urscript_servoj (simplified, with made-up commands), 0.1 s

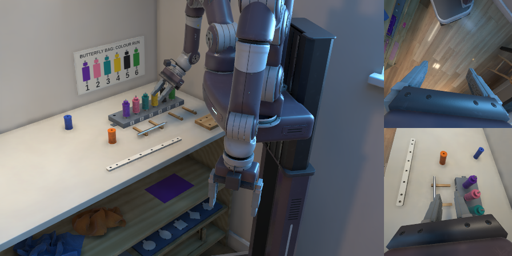R joints 82 38 51 84 73 47 -18, 254 -463 942, 67 22 -71, 58 -75 32, 32. L joints 60 7 38 123 0 13 -1, 182 402 1039, 0 -1 -100, -87 50 0, 94. Torso joints 850. Base. Camera 471 1184 1704, -19 -85 -48, -98 20 4
right: servoj([1.4334, 0.6709, 0.8878, 1.4586, 1.2748, 0.8130, -0.3060])
right: rq_move(169)
left: servoj([1.0557, 0.1264, 0.6577, 2.1426, 0.0058, 0.2251, -0.0143])
left: rq_move(0)
set_torso([0.850])
set_base([0.000, 0.000, 0.0000])

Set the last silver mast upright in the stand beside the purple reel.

right: servoj([1.4007, 0.7225, 0.8286, 1.4776, 1.2095, 0.8170, -0.1004])
set_base([0.000, 0.000, 0.0002])
